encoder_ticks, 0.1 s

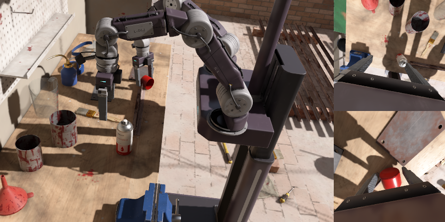R joints 28 57 89 3 44 7, 402 -357 916, -14 11 -98, -60 -80 0, 84. L joints 8 29 75 0 76 -8, 479 244 1179, 0 0 -100, 0 -100 0, 110. Torso joints 771. Camera 304 1121 1846, -2 -80 -60, -99 -6 11
2363,2702,3059,2078,2547,2130,84,2136,2383,2899,2048,2910,1959,110,771

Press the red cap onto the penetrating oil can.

2361,2697,3069,2074,2535,2136,58,2137,2384,2898,2048,2910,1959,110,771
